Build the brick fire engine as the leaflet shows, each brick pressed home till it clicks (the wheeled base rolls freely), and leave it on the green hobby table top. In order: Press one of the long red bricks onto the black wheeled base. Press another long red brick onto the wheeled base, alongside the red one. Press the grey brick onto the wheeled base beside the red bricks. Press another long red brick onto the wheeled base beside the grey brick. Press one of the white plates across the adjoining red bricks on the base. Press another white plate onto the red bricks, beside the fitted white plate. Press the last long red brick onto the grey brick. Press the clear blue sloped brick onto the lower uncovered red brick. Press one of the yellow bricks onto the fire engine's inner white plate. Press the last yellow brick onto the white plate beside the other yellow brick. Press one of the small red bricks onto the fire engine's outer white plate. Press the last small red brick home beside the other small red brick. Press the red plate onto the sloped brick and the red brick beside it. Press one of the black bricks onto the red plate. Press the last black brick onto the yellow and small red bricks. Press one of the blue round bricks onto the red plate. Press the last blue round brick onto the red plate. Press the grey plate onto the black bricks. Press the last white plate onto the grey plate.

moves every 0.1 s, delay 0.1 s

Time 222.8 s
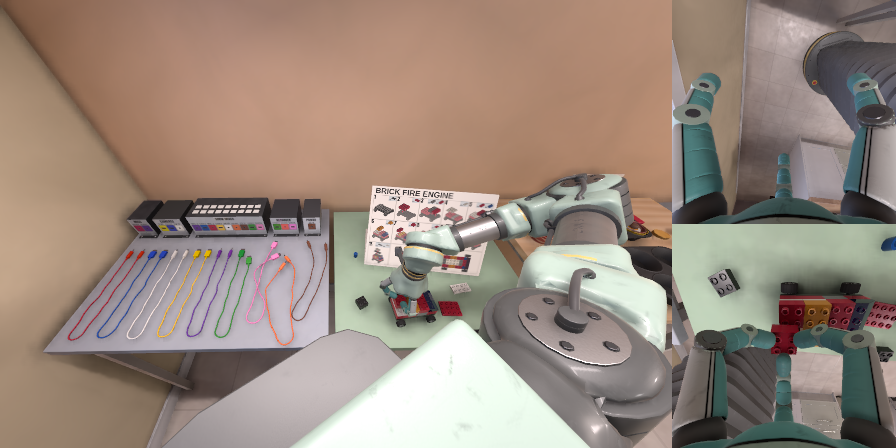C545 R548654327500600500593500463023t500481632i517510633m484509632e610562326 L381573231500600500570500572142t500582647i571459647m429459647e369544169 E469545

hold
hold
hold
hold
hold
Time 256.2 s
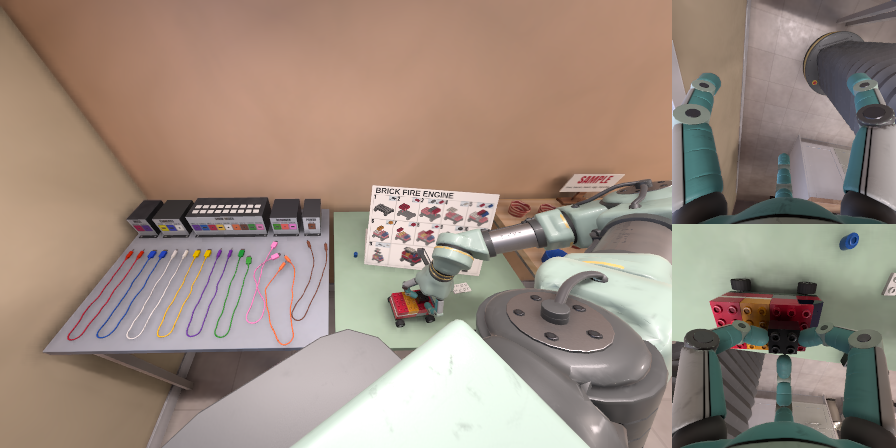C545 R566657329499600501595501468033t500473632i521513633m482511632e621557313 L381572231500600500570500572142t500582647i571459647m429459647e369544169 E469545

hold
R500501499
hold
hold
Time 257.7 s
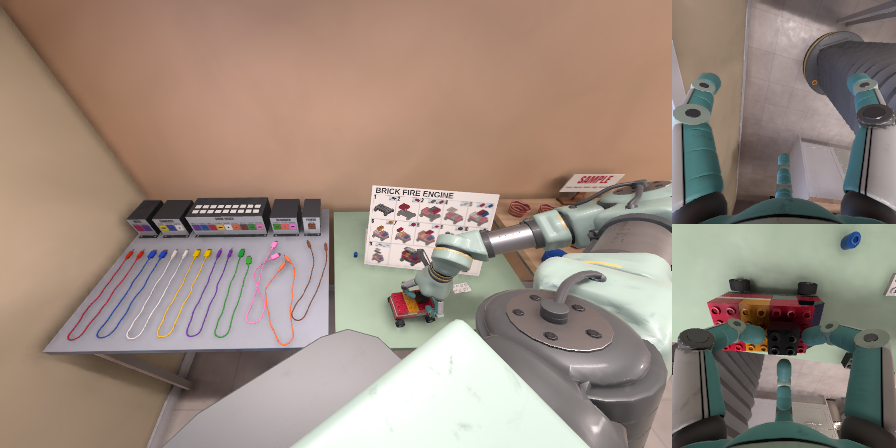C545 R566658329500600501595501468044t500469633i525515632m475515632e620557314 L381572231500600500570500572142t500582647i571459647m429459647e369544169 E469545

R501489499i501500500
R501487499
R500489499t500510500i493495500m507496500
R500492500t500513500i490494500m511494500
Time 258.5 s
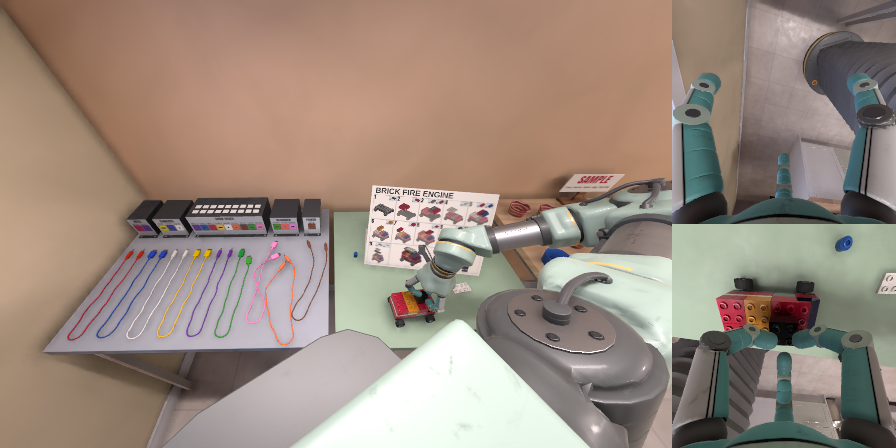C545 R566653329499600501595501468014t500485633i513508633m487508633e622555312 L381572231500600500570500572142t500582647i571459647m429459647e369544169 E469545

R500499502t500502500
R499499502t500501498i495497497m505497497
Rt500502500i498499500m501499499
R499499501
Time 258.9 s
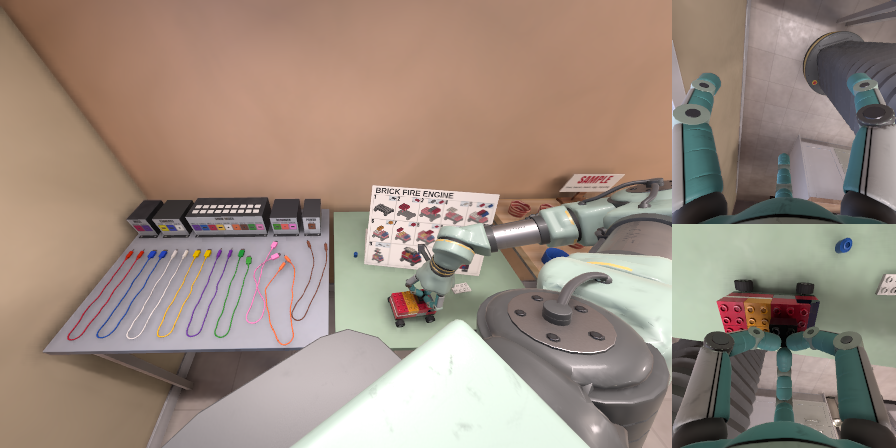C545 R565653330500600500595500468005t500488632i509505632m492505632e621556312 L381572231500600500570500572142t500582647i571459647m429459647e369544169 E469545

R500499501
hold
R500500500
R500502499
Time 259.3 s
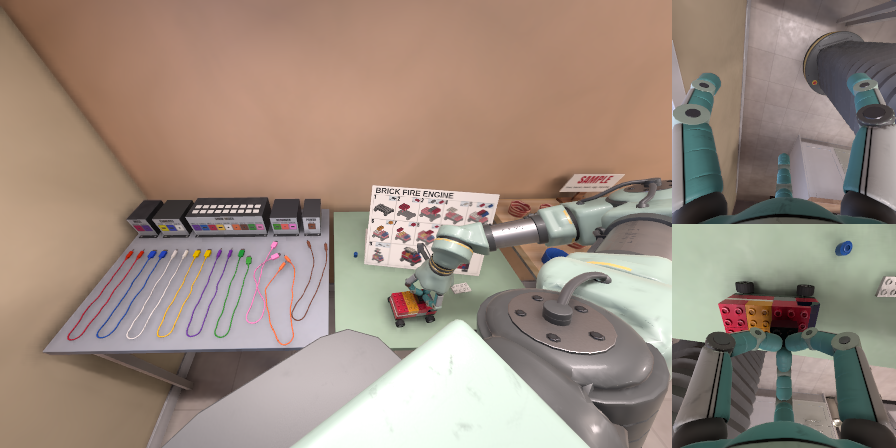C545 R565653331500600500595500468005t500489633i509505633m491505632e621556313 L381572231500600500570500572142t500582647i571459647m429459647e369544169 E469545

R500505499
R501509499
R501512499
R502516499i501501501
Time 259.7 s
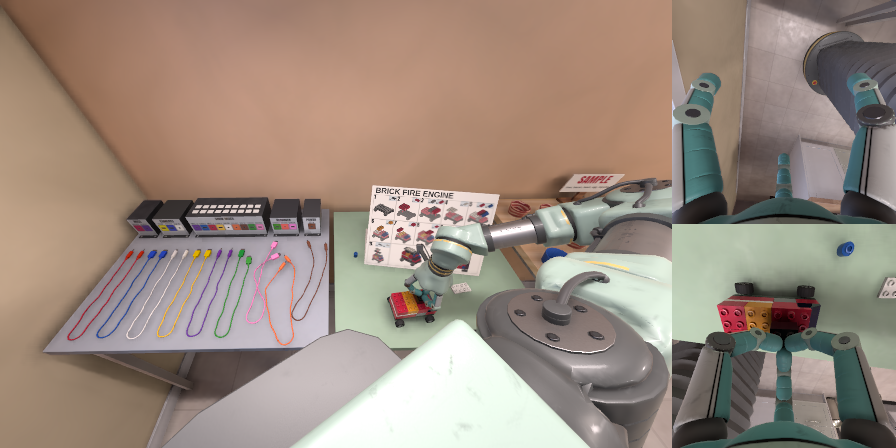C545 R565655331499600500595501468004t500489632i508505632m492505632e621556314 L381573231500600500570500572142t500582647i571459647m429459647e369544169 E469545

R502517499m498501502
R503518499t500498503i503501503
Rt500498502i501500502m499500502
Rt500501501i498498500m502498500
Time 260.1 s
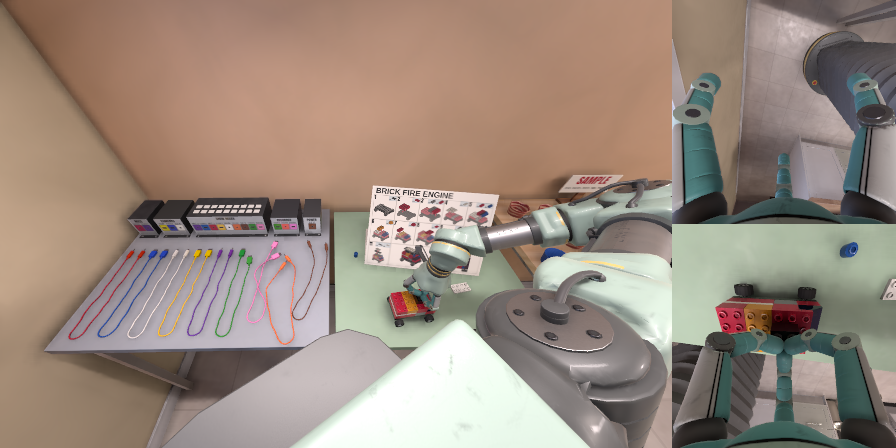C545 R565656332499600501595501468002t500491629i508505629m492505629e621557316 L381573231500600500570500572142t500582647i571459647m429459647e370544171 E469545

R505517499t500503500i494496498m506496498
Rt500506498i490495495m510494495
Rt500506498i489495495m510494495
Rt500506499m510494496
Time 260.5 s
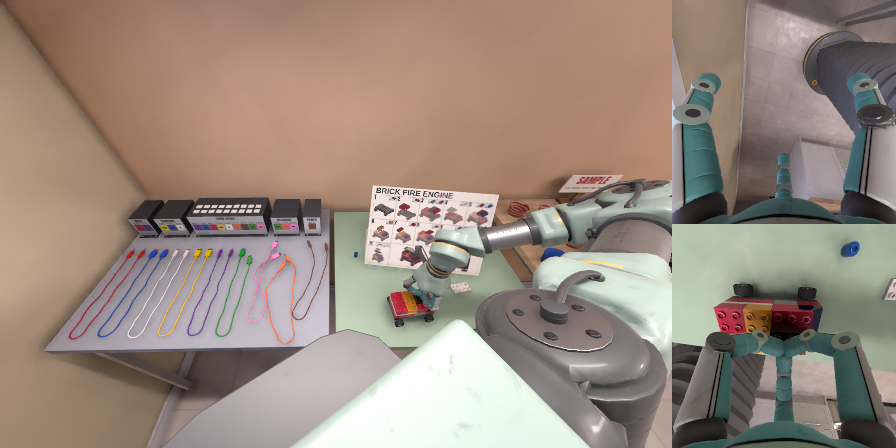C545 R565657332499600501595501468000t500492627i507503626m494504626e621557316 L382573232500600500570500572142t500582647i571459647m429459647e369544171 E469545

Ri490495496
R504511499
R504505499
R504501499
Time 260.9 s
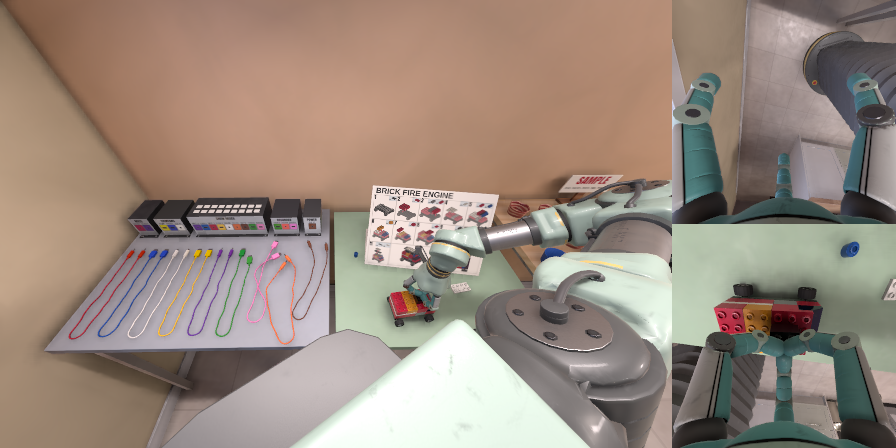C545 R565656332499600501595501468000t500492627i507503627m494504627e621557315 L382573232500600500570500572142t500582647i571459647m429459647e369544171 E469545

R503500499t500505499m509495496
R502497499t500504499i492496496m507496496
R501492499499500500500t500500501i497499499m502499499
R504487498t500490503i508506503m492505503
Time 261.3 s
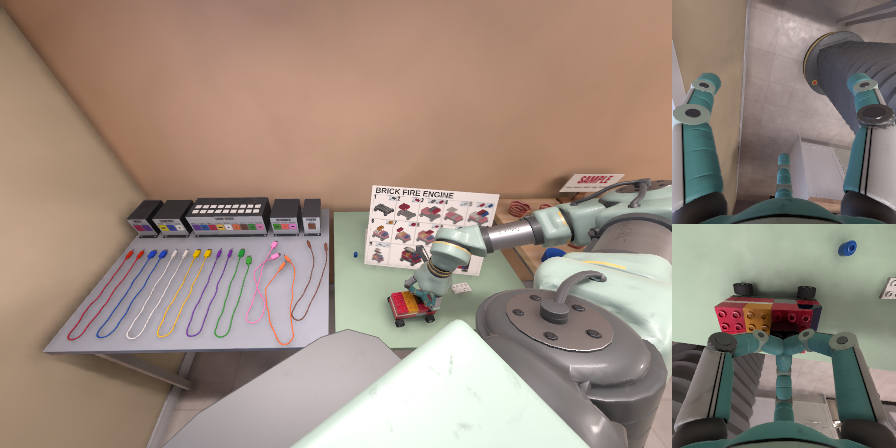C545 R565656331499600500595501468000t500492630i506503629m494503629e620556314 L381572231500600500570500572142t500582647i571459647m429459647e369544169 E469545

R508483496500501500500t500481504i518511503m482511503
R517485491500502500500t500480502i519512502m481511503
R528490484500502500500i513508501e517488470 Le499500501
R541498478500503500500
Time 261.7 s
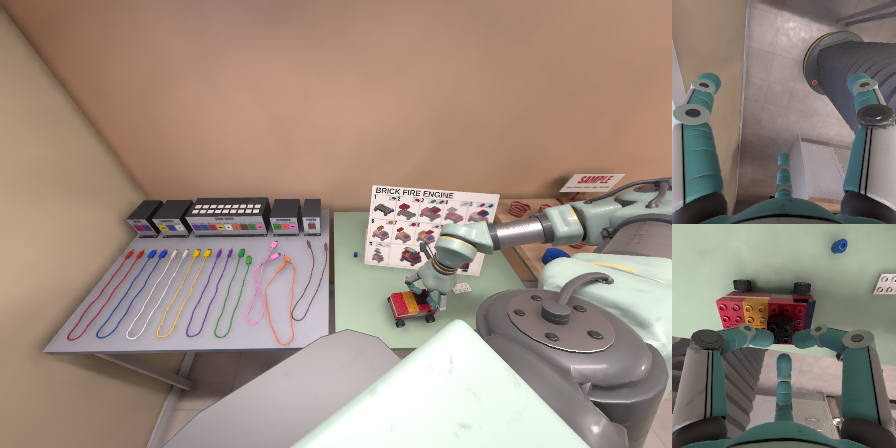C545 R568651329500600500594500467037t500473633i523513632m478513632e625553307 L381572231500600500570500572142t500582647i571459647m429459647e369544169 E469545

R550505474500504500500
R556514471500504500500
R558522470500504500500
R557530470500504500500e510491472
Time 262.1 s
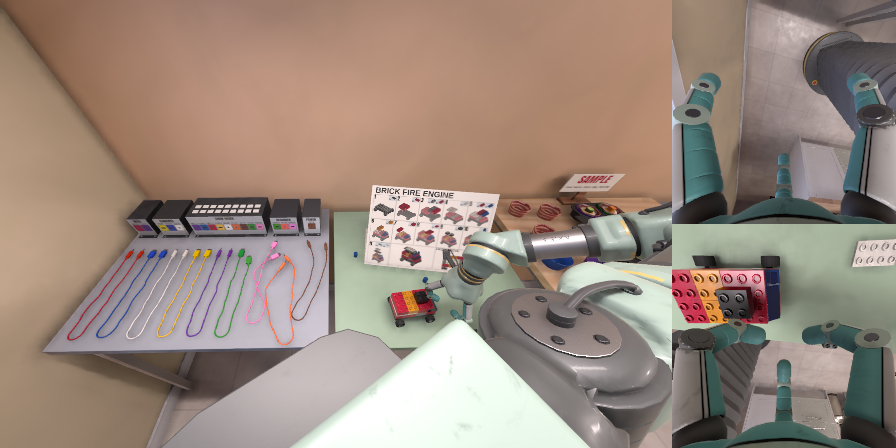C545 R585653321500600500593500463045t500470633i526515633m474515633e630546294 L381572231500600500570500572142t500582647i571459647m429459647e369544169 E469545

R556536471500504500500
R551536474500504500500
R543533478500503500500
R530525484
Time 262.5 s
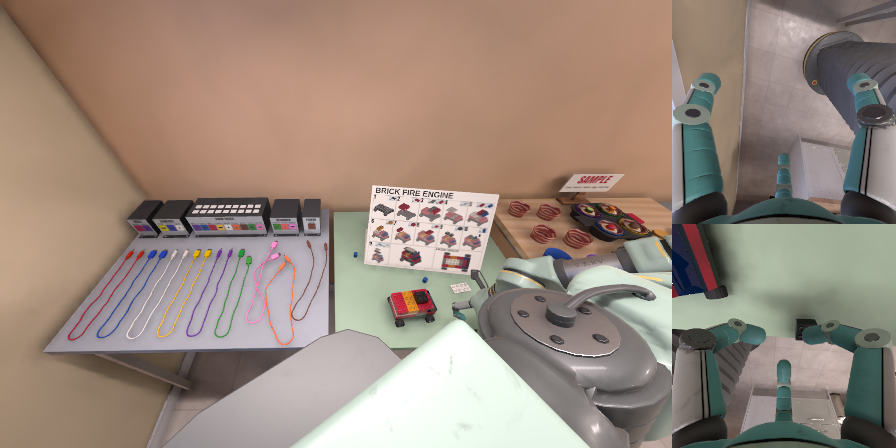C545 R603665312499600500591500458045t500470633i526515633m474515633e632547289 L381573231500600500570500572142t500582647i571459647m429459647e368544169 E469545

R517517490500501500500
R508510495
hold
hold
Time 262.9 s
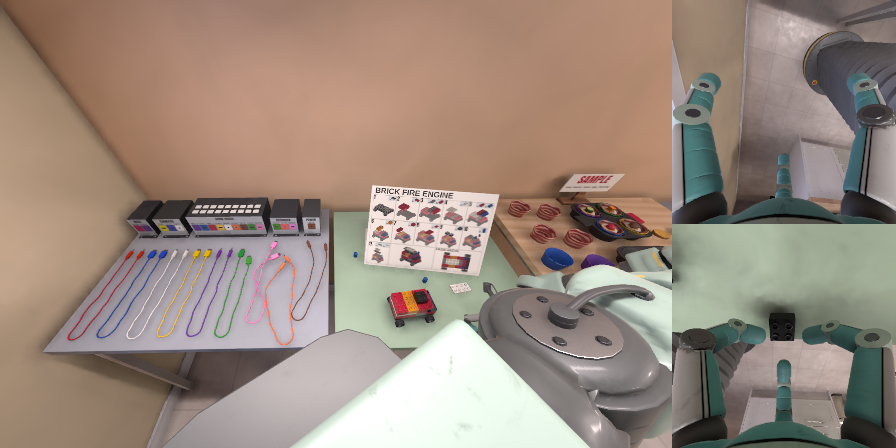C545 R609672309499600499590501457045t500470633i526515633m474515633e632549290 L381572231500600500570500572142t500582647i571459647m429459647e368544169 E469545

hold
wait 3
R499502499
R498505499501500499500
R498509498
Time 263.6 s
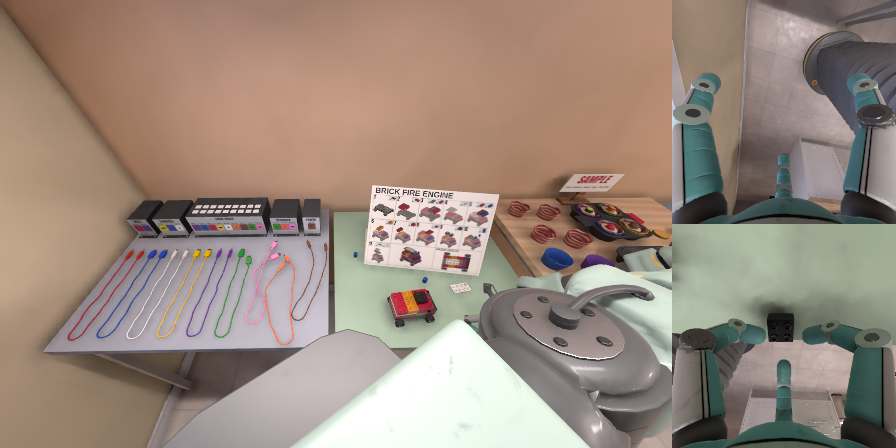C545 R609672309499600499590500457045t500470633i526515633m474515633e632549291 L381573231500600500570500572142t500582647i571459647m429459647e368544169 E469545

R498512498
R499512498e496508514
R499509499t500502500i496498500m504498500e495506515
R500505499t500510500i491495500m509495500
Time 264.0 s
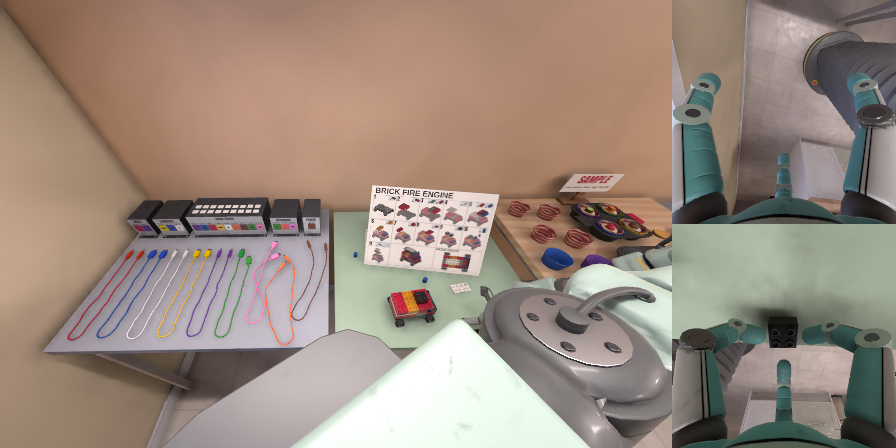C545 R608676308500600500590500457045t500470633i526515633m474515633e630552295 L381573231500600500570500572142t500582647i571459647m429459647e368544169 E469545

Rt500506500i496497500m505497500
Rt500501500m505497500
Rt500500499i498497499m501499499
Ri497497498m501499498
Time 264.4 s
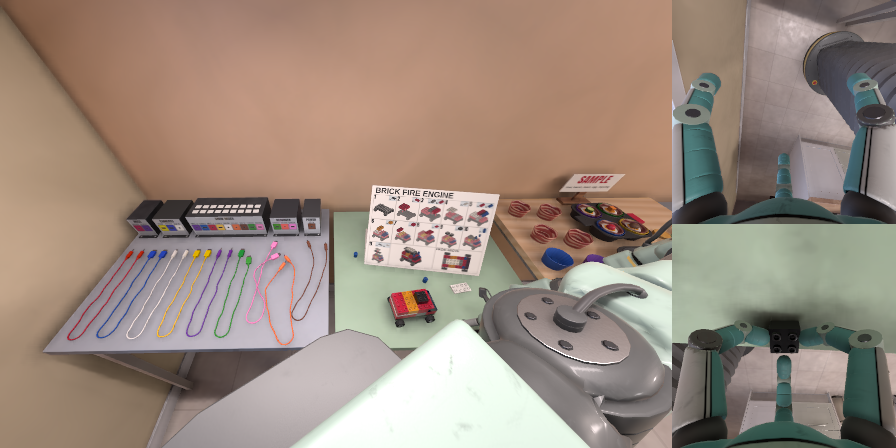C545 R608677308500600500590500457034t500474633i522513633m481511633e630552296 L381572231500600500570500572142t500582647i571459647m429459647e369544169 E469545

R499498500500501500500t500502499m501499499
R494493502500504500500
R487486504500510500500e500494499 Le500500500
R474473509500520500500
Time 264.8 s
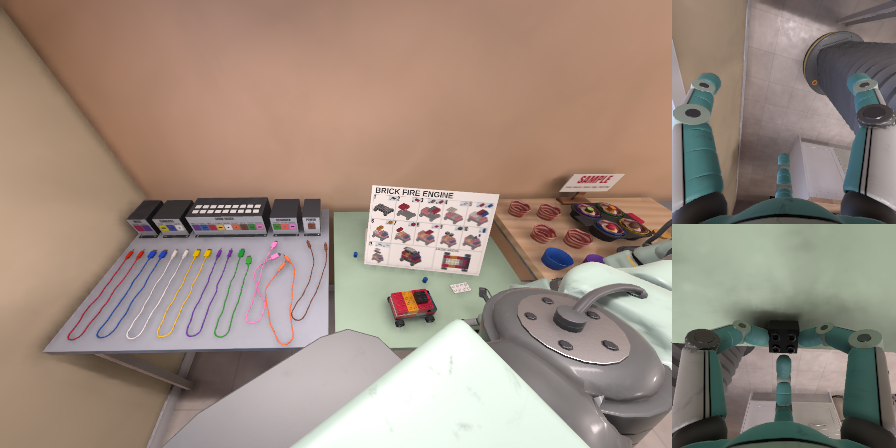C545 R607676309500600500589500455032t500474633i521513633m482510632e630552295 L381572231500600500570500572142t500582647i571459647m429459647e368544169 E469545

R461461513500530500500
R447452518500539500500
R438448521500546501500
R434451523500549501500
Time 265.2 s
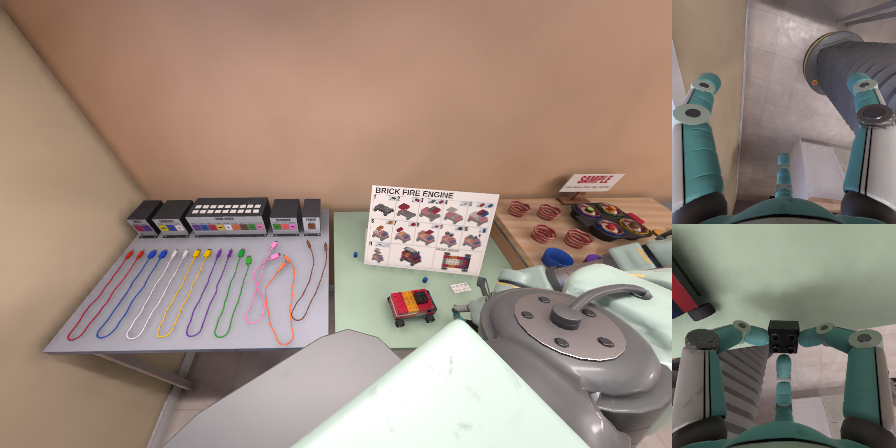C545 R594664313500600500568500427032t500474633i521513633m482510632e631550292 L381572231500600500570500572142t500582647i571459647m429459647e368544169 E469545

R433457524500551501500
R433471524499551500500
R433483523499551500500
R438493521500547501500
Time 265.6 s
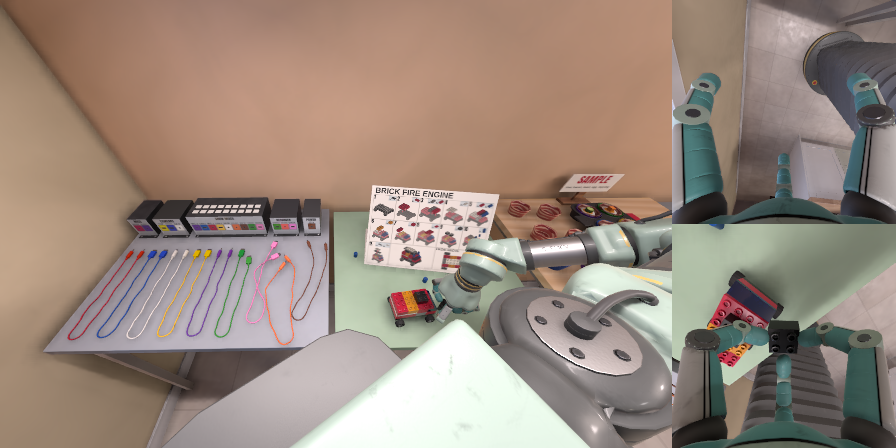C545 R571651322500600500516500401032t500474633i521513633m482510632e626555305 L381572231500600500570500572142t500582647i571459647m429459647e369544170 E469545

R445498518500542501500
R459502514500532501500
R472504509500522500500
R486504504500512500500
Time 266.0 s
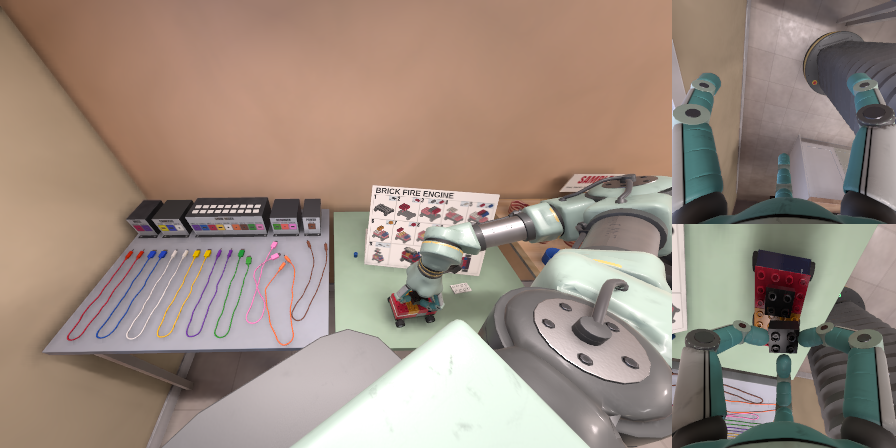C545 R554650328500600500471500404032t500474633i521513633m482510632e615558321 L381573231500600500570500572142t500582647i571459647m429459647e369544169 E469545

R495503501
hold
hold
hold
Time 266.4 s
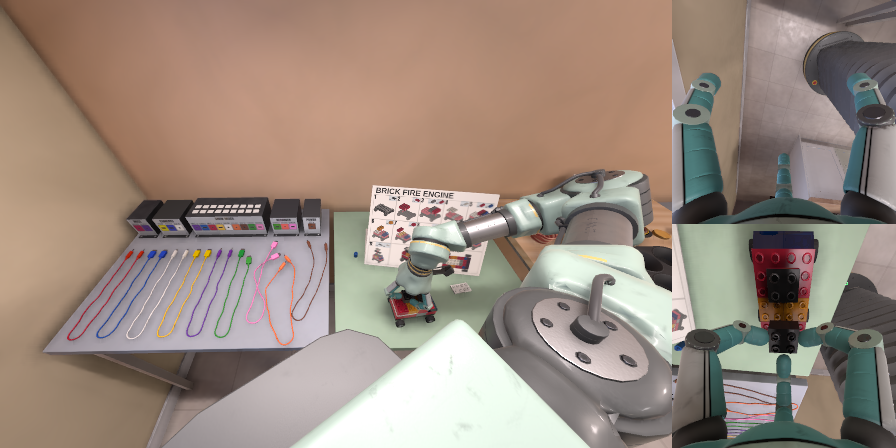C545 R551651329500600500464500407032t500474633i521513633m482510632e613559324 L381572231500600500570500572142t500582647i571459647m429459647e369544169 E469545

hold
R500499499
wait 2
R501501499501499500500
R501504499502499500500i498496500
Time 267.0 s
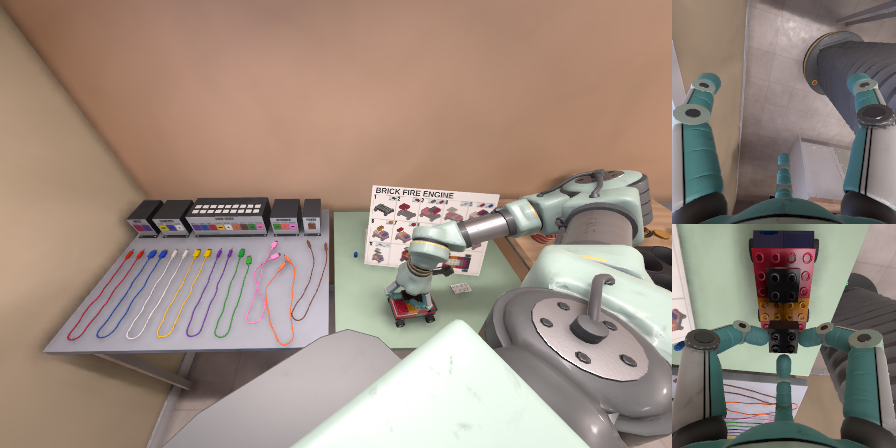C545 R551651329500600500464500407032t500474633i521513633m482510632e613559324 L381572231500600500570500572142t500582647i571459647m429459647e369544169 E469545

R501508499502498500500
R501510499
R501510500501499500500
R501508499
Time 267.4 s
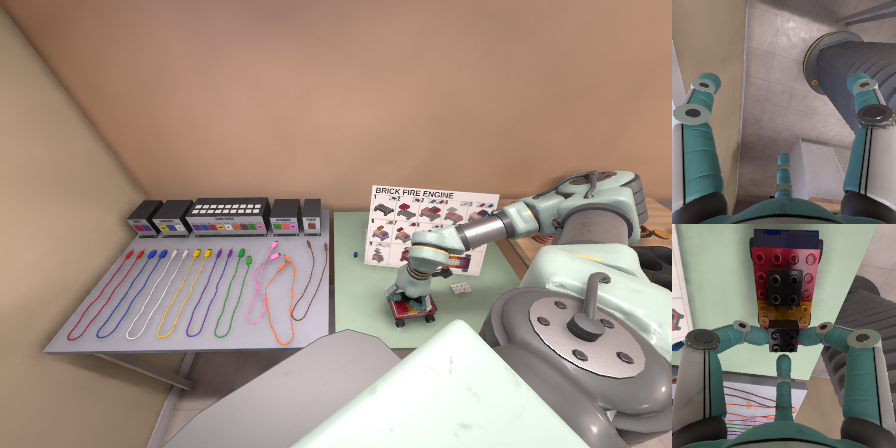C545 R551655329500600502466502406032t500474633i521513634m482510632e612560325 L381572231500600500570500572142t500582647i571459647m429459647e369544169 E469545

R501505499
R500503499
R500502500
R500502500
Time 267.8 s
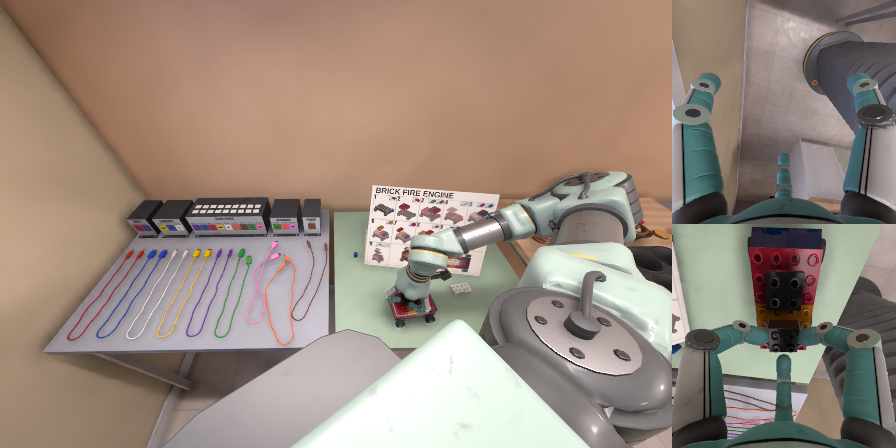C545 R551657329500600502466502406032t500474633i521513634m482510632e611561325 L381572231500600500570500572142t500582647i571459647m429459647e369544169 E469545

hold
hold
hold
R501501499
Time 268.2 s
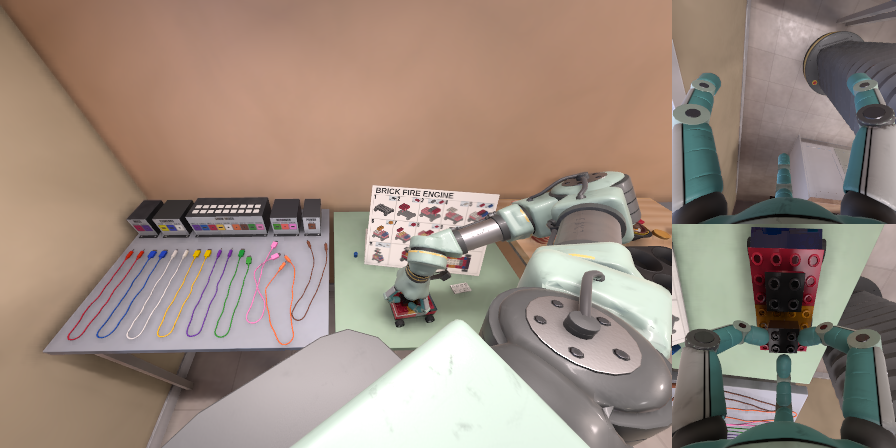C545 R551657329500600502466502406032t500474633i521513634m482510632e611561325 L381573231500600500570500572142t500582647i571459647m429459647e369544169 E469545

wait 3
Rt500502499i499497498
Rt500501500i499499500
Rt500499500i501500500m499500500
Rt500497500i502501500m498501500
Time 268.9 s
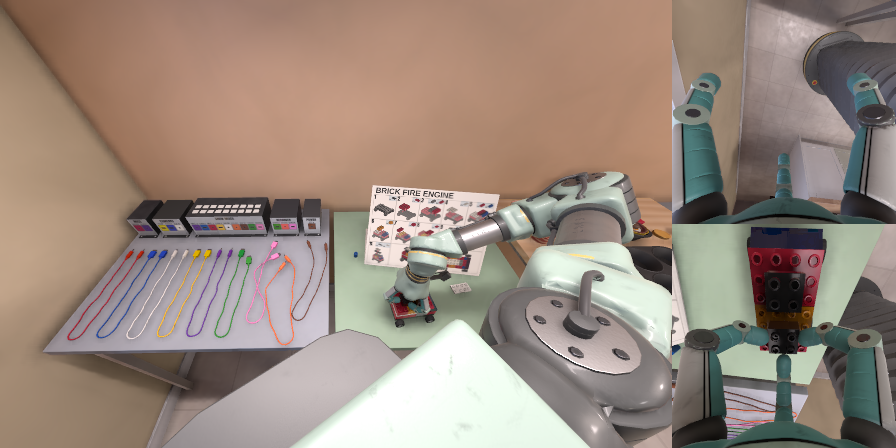C545 R551657329500600502466502406032t500473633i521513633m482510632e611561325 L381573231500600500570500572142t500582647i571459647m429459647e369544169 E469545

Rt500496500i503502500m496502500
Rt500495500i504502500m496503500
Rt500498500m494504501
Rt500501500
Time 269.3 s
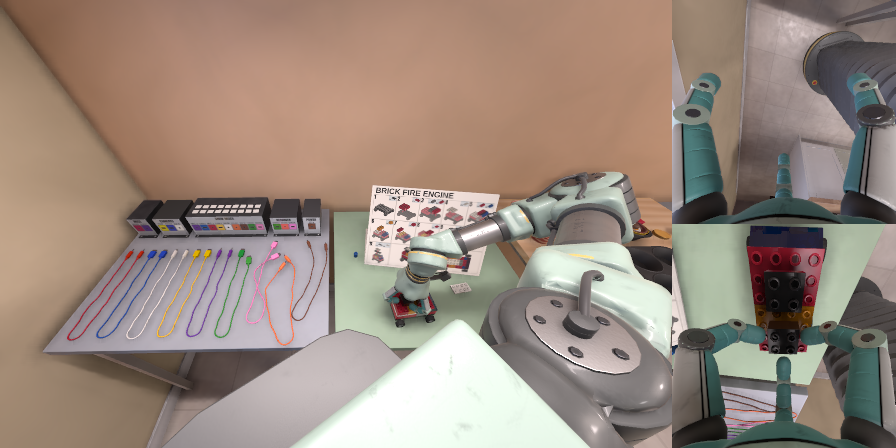C545 R551657329500600502466502406042t500468633i525515633m477513632e611561325 L381572231500600500570500572142t500582647i571459647m429459647e369544169 E469545

R500498499
R500495500t500501500i500500499
R500491500
R501488500
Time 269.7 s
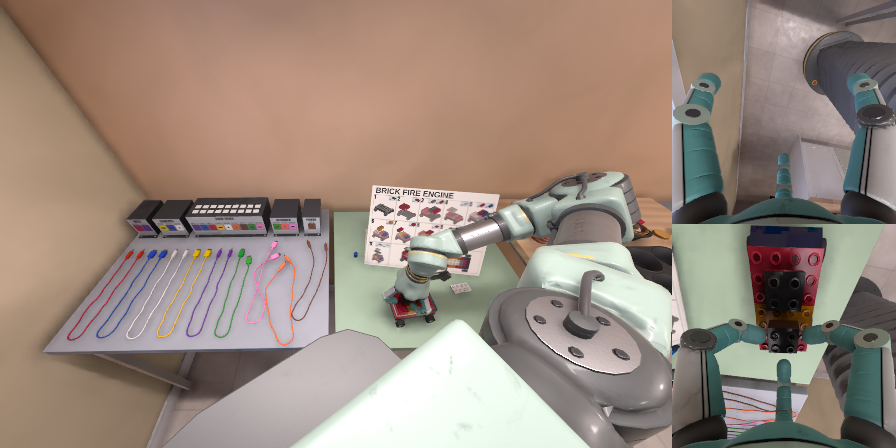C545 R551656329500600502466502406044t500470633i526515633m474515633e611561325 L381572231500600500570500572142t500582647i571459647m429459647e369544169 E469545

R501488499t500506500i496497500m504498500
Rt500513500i490494500m510494500
R501495499t500512500i490494500m510494500
Rt500510500i489494500m511494500
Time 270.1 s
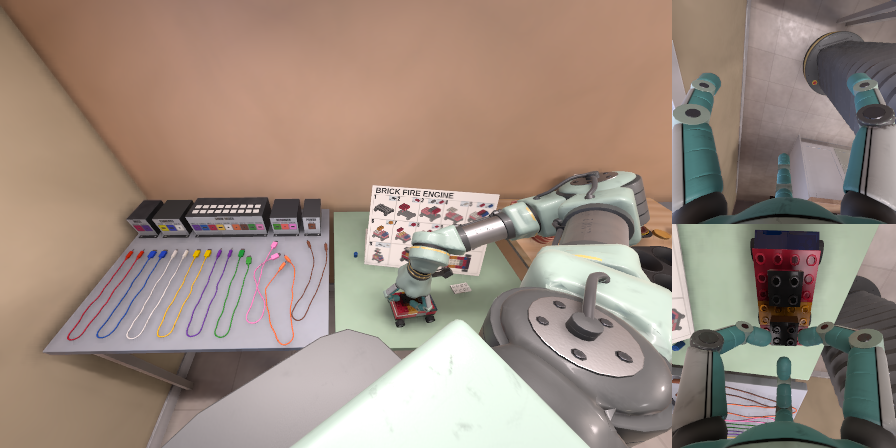C545 R551654329500600502466502406025t500481633i518511633m482510633e612560324 L381572231500600500570500572142t500582647i571459647m429459647e369544169 E469545

R502499500t500508500i495497500m505497500
R502499500t500501500i495497500m505497500
R503499500499500500500t500503500i496498500m504498500
R503499499t500501498i497498498m503498498
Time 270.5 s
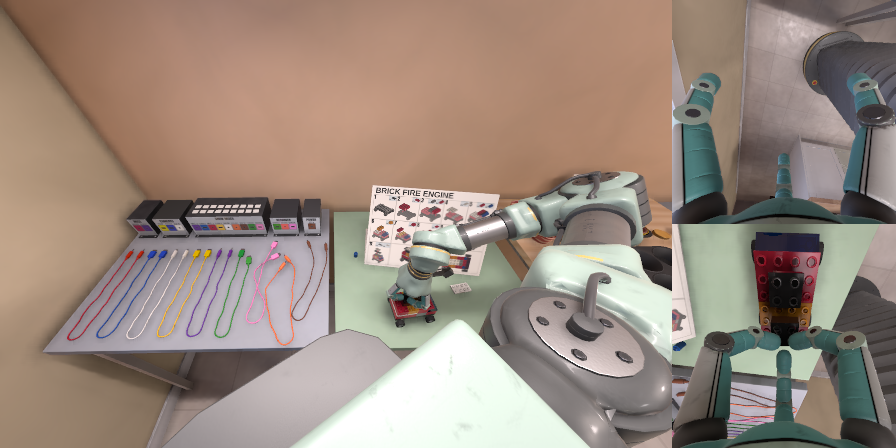C545 R552653329500600502466502406011t500486633i511507633m489506633e613559323 L381572231500600500570500572142t500582647i571459647m429459647e369544169 E469545

R503499500t500506496i493496494m508496494
R503499500t500501499i498499499m502499499
R503499500499500500500t500503499i496497498m505497498
Rt500498502i503501502m498502502
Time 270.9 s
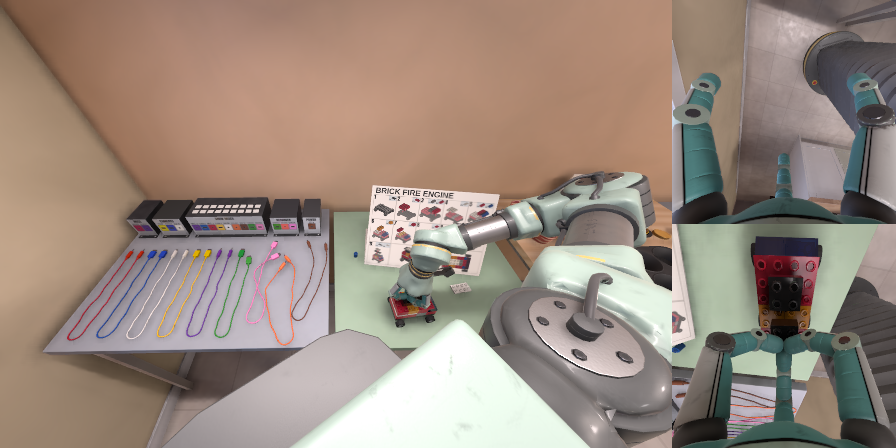C545 R553653329500600501466501406002t500490631i507504630m493504631e613559323 L381572231500600500570500572142t500582647i571459647m429459647e369544169 E469545

Rt500499502i502501502m498502502
R501501499
R501503499
R501508499e494500507
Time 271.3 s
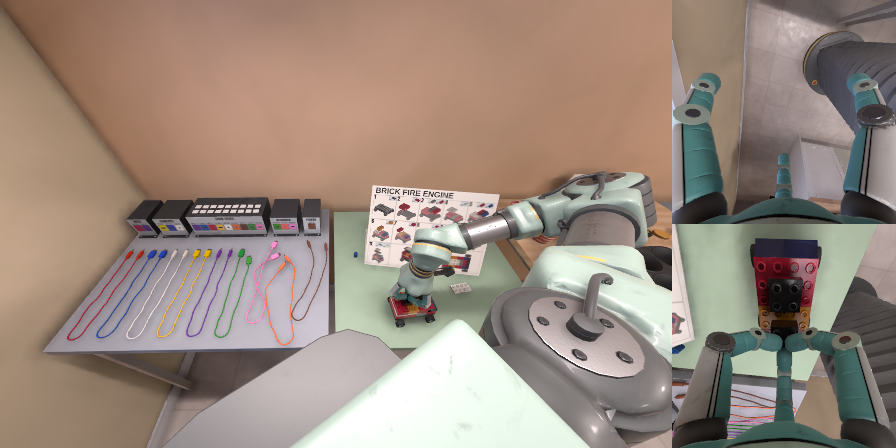C545 R553654329500600500466500406006t500489633i509505632m491506632e613559323 L381572231500600500570500572142t500582647i571459647m429459647e369544169 E469545

R500511499
R501514499
R501516499i501501501m498500502
R503517499
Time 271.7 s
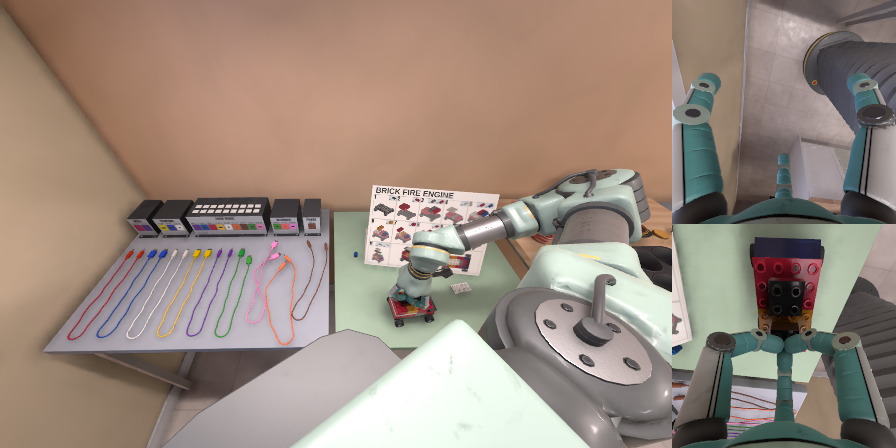C545 R552656330500600501466501406002t500491630i508504629m492505630e612559325 L381572231500600500570500572142t500582647i571459647m429459647e369544170 E469545

R504518499t500497503m497500503
Rt500499502i500500502m500499501
Rt500501501i497498500m504497499
Rt500504500i493496498m508495497
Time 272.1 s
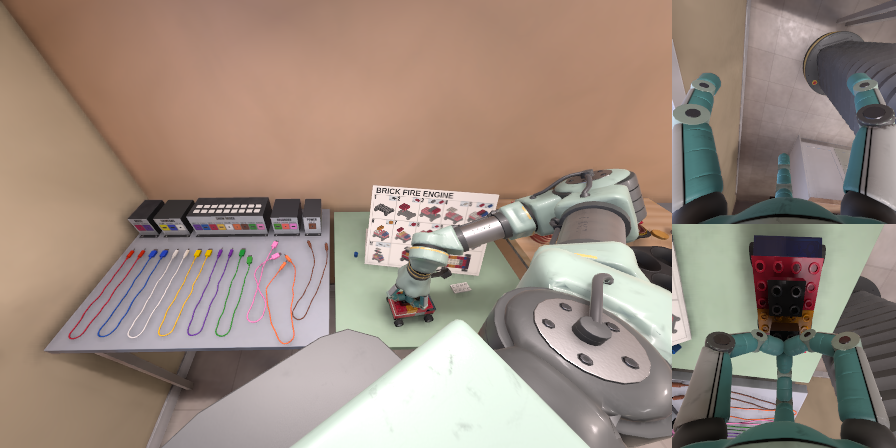C545 R552656330499600501466501406000t500492627i506503627m493505627e612559326 L382573232500600500570500572142t500582647i571459647m429459647e369544171 E469545

Rt500507499i491495496m510493495
Ri490495495m511492494
hold
hold
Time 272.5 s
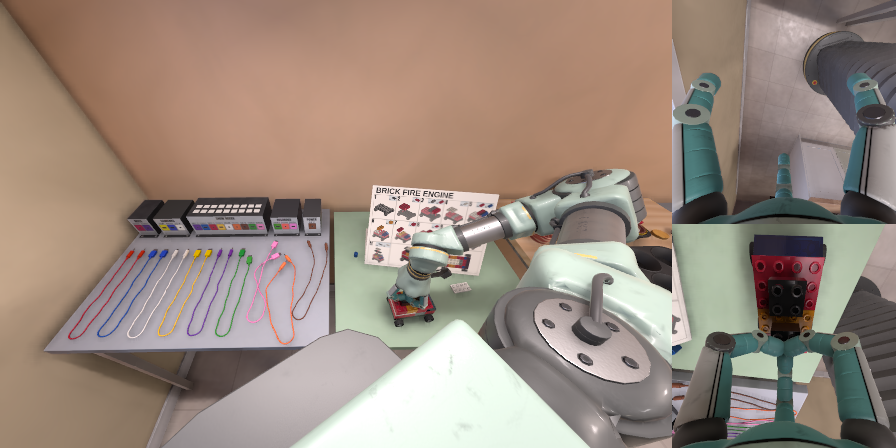C545 R552656330499600501466501406000t500492627i506503627m493505627e612559326 L382573232500600500570500572142t500582647i571459647m429459647e369544171 E469545

Rt500506499
hold
R506514499i491495496m510493495
R506508499
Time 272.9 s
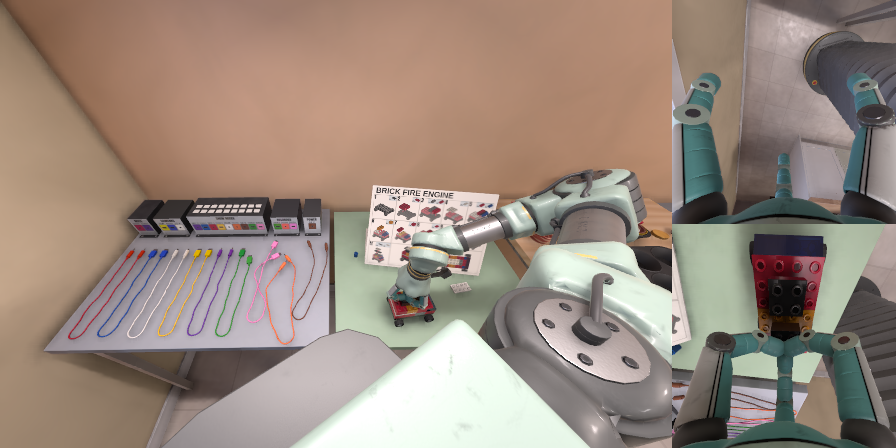C545 R552656330499600501466501406000t500492627i506503627m493505627e612559326 L382573232500600500570500572142t500582647i571459647m429459647e369544171 E469545

R505502499
R505500499
R503499499t500505498
R502494498t500502499i494497497m506496496
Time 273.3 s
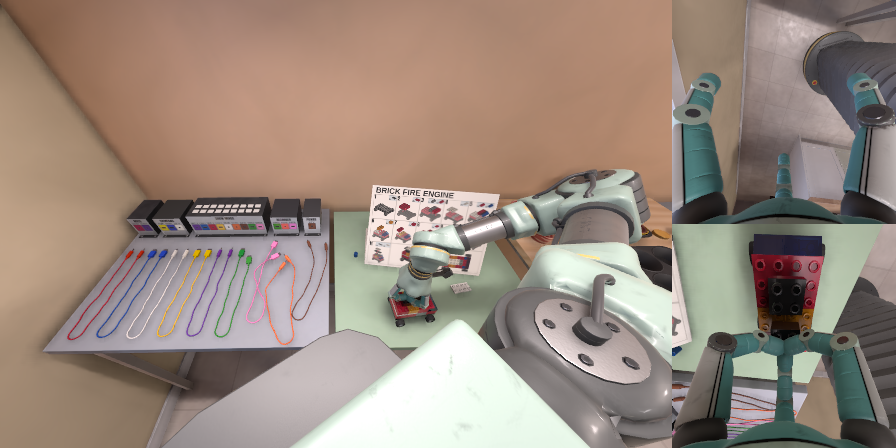C545 R553656329500600500466500406000t500493629i506503629m494505629e612559324 L381572231500600500570500572142t500582647i571459647m429459647e369544169 E469545

R502489499t500496502i502502501m498500501 L501499498
R505484502500503500500t500488504i511507504m489505503
R509484507500507500500t500488504i511507504m489506503
R518488517500515500500m491505502
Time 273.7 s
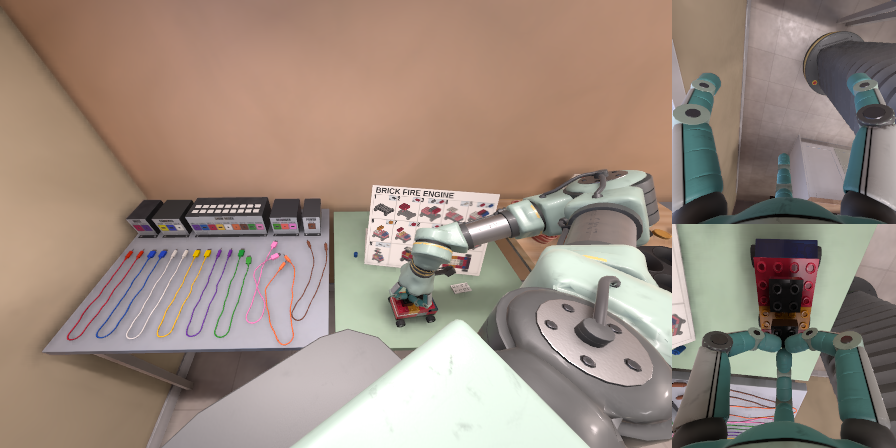C545 R554652330500600500463500407017t500483632i514508632m486508632e615558322 L381572231500600500570500572142t500582647i571459647m429459647e369544169 E469545

R527494526500522500500t500497500
R537502535500529500500
R542509540500533500500i501501500
R545519543500536500500
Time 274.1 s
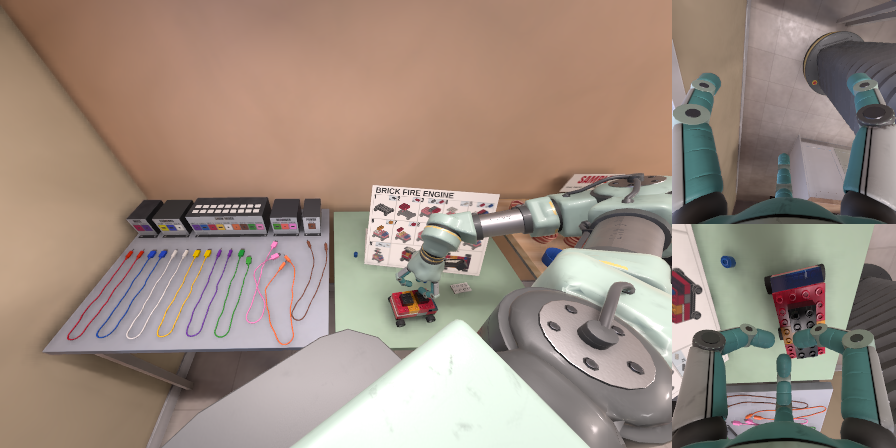C545 R564652340500600500438500422025t500480632i517510633m482510632e619556316 L381572231500600500570500572142t500582647i571459647m429459647e369544169 E469545

R545526543501536500500
R540533538501532500500
R533536532501527500500
R523535521500519500500
